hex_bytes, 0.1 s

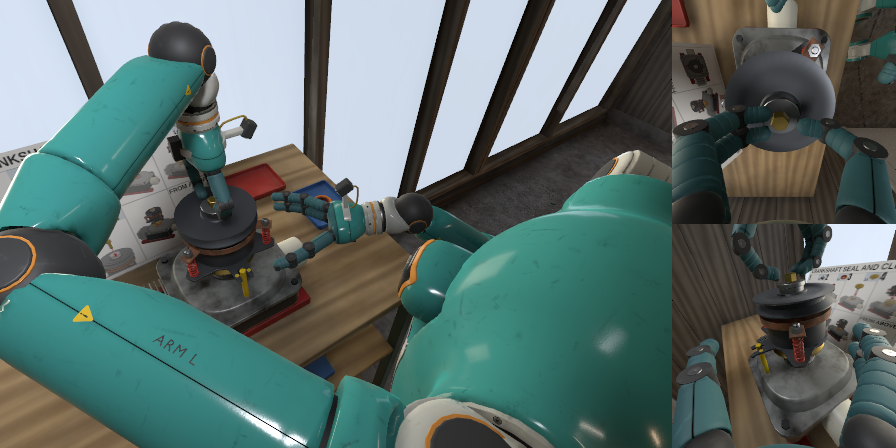R -64 480 450, -99 10 -14, -13 10 99, 126, tips 0 -82 142, 12 80 143, -12 80 143. L -165 428 451, 1 100 0, 55 -1 -83, 25, tips 0 22 129, 12 -20 130, -12 -21 130. Base. Camera 708, 5 71 70, 100 -7 0

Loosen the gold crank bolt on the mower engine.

800800800800800800000800800800800800800800800800800800800800800800D018007E27FF80081A80180081D7FB800800800
